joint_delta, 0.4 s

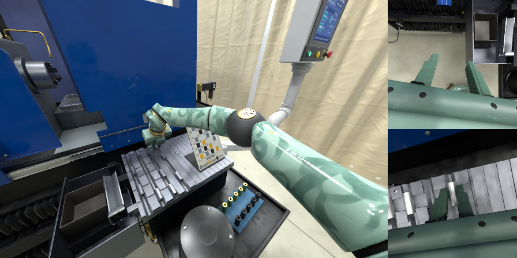R joints 115 8 -107 53 -109 68 -163, 766 -65 180, 46 10 -88, 21 -98 -1, 17. L joints 126 82 -59 135 152 -133 104, 410 338 378, 50 0 -87, 0 -100 0, 50. Torso joints 167. Base. Head -23 29. Camera 233 -35 542, 81 -34 -48, -39 -92 0

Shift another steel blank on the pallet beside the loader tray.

R499500500500500499501511 B500500500
